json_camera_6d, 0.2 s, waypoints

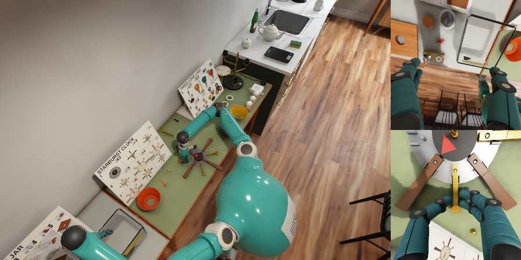R -72 186 1455, 0 61 79, 27 76 -59, 13, tips 0 -16 145, 12 15 146, -12 14 147. L -386 483 897, 0 60 80, 40 -73 55, 126, tips 0 75 145, 12 -74 147, -12 -74 147. Base. Camera 1298, 0 -60 -80
{"right": {"position": [-0.072, 0.186, 1.455], "rotation": [0.963, -0.212, 0.166, 0.269, 0.765, -0.586], "gripper": 0.013, "thumb": [0.000, -0.016, 0.145], "index": [0.012, 0.015, 0.146], "middle": [-0.012, 0.014, 0.147]}, "left": {"position": [-0.386, 0.483, 0.897], "rotation": [-0.917, -0.317, 0.241, 0.399, -0.731, 0.554], "gripper": 0.126, "thumb": [0.000, 0.075, 0.145], "index": [0.012, -0.074, 0.147], "middle": [-0.012, -0.074, 0.147]}, "base": [0.000, 0.000, 0.000]}

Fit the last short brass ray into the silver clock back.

{"right": {"position": [-0.075, 0.172, 1.445], "rotation": [0.967, -0.201, 0.158, 0.256, 0.767, -0.588], "gripper": 0.025, "thumb": [0.000, -0.022, 0.145], "index": [0.012, 0.021, 0.146], "middle": [-0.012, 0.021, 0.147]}, "left": {"position": [-0.385, 0.484, 0.897], "rotation": [-0.917, -0.318, 0.241, 0.399, -0.731, 0.553], "gripper": 0.126, "thumb": [0.000, 0.075, 0.145], "index": [0.012, -0.074, 0.147], "middle": [-0.012, -0.074, 0.147]}, "base": [0.000, 0.000, 0.000]}
